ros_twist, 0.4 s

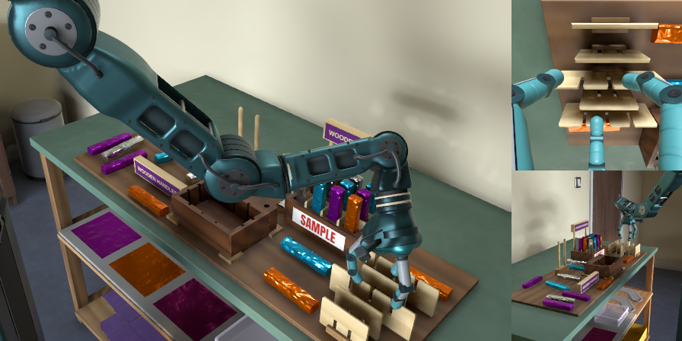R 571 -112 121, 0 0 -100, 0 100 0, 76, tips 0 -52 153, 37 21 153, -37 21 153. Base. Camera 141 -757 834, 23 81 -55, 97 -26 2

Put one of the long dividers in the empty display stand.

twist: {linear: {x: 0.000, y: -0.001, z: -0.001}, angular: {x: 0.00, y: 0.00, z: 0.00}}
gripper: {position: 0.039}
thumb: {thumb_x: 0.000, thumb_y: 0.039, thumb_z: 0.000}
index: {index_x: -0.033, index_y: -0.021, index_z: 0.000}
middle: {middle_x: 0.033, middle_y: -0.019, middle_z: 0.000}
cmd_vel: {linear: {x: 0.000, y: 0.000}, angular: {z: 0.000}}
